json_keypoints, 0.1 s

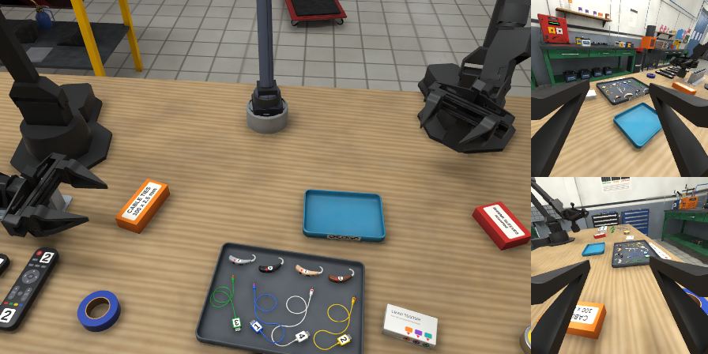R 349 -314 127, 27 96 -7, 96 -27 -4, 66. L 298 268 181, 66 -75 -3, -75 -66 4, 66. Camera 826 -71 633, -71 6 -71, 9 100 -1
{"right": {"points": [316.9, -429.1, 135.7, 307.6, -302.1, 128.6, 390.3, -325.4, 124.8]}, "left": {"points": [219.7, 358.9, 184.9, 265.9, 240.1, 182.5, 330.7, 296.5, 179.4]}}

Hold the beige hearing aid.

{"right": {"points": [330.5, -418.0, 136.8, 309.3, -293.6, 118.6, 393.4, -307.3, 130.5]}, "left": {"points": [239.2, 351.5, 177.8, 272.8, 228.7, 184.0, 342.2, 277.0, 168.6]}}
